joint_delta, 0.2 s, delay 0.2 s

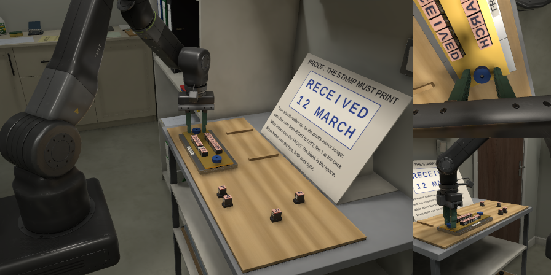R joints -36 44 88 0 48 148, 503 236 45, 0 0 -100, -93 38 0, 37. Torso joints 485. Base. Camera 108 -727 554, 36 81 -46, 91 -41 0

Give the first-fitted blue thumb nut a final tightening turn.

R505474500500526440500 B500500500
